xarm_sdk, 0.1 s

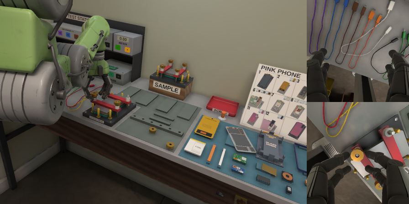R 455 39 83, 0 0 -100, 90 -43 0, 33, tips 18 -24 146, 18 24 146, -18 24 146, -18 -24 147. L 496 480 146, 0 0 -100, 50 -87 0, 126, tips 18 74 147, 18 -74 147, -18 -74 147, -18 74 147. Base. Camera -122 -545 498, 77 43 -46, 54 -84 11
right.set_servo_cartesian([454.8, 38.8, 83.0, -180.0, 0.1, 64.6])
right.set_gripper_position(220)
right.move_thumb(17.9, -24.2, 146.5)
right.move_index(18.4, 24.3, 146.4)
right.move_middle(-18.4, 23.8, 146.5)
right.move_ring(-18.4, -23.9, 146.5)
left.set_servo_cartesian([496.1, 479.8, 145.5, 180.0, 0.1, 29.8])
left.set_gripper_position(850)
left.move_thumb(18.4, 74.0, 146.6)
left.move_index(18.4, -74.1, 146.5)
left.move_middle(-18.4, -74.1, 146.5)
left.move_ring(-18.4, 74.1, 146.5)
base.move(0.0, 0.0, 0.0)

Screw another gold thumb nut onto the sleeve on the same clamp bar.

right.set_servo_cartesian([454.0, 39.2, 83.3, -180.0, 0.2, 63.1])
right.set_gripper_position(154)
right.move_thumb(18.0, -19.2, 146.5)
right.move_index(18.4, 19.3, 146.4)
right.move_middle(-18.4, 18.9, 146.5)
right.move_ring(-18.4, -18.9, 146.5)
left.set_servo_cartesian([496.3, 479.8, 145.4, 180.0, 0.1, 29.8])
base.move(0.1, 0.1, 0.0)
